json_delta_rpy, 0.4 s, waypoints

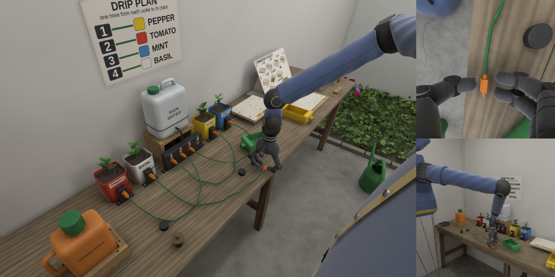R 594 -415 772, -1 0 -100, 98 21 -1, 28, tips 0 -26 159, 15 25 160, -15 25 160. Base. Camera 165 292 1566, 61 -51 -61, -65 -76 -2

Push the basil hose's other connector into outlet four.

{"arm": {"position": {"x": 0.2, "y": -0.2, "z": -20.9}, "rotation": {"roll": 0.0, "pitch": -0.3, "yaw": 0.0}, "grip": 0.18, "thumb": {"thumb_x": 0.0, "thumb_y": -0.4, "thumb_z": -0.3}, "index": {"index_x": 0.0, "index_y": 0.4, "index_z": 0.2}, "middle": {"middle_x": 0.0, "middle_y": 0.4, "middle_z": 0.2}}}
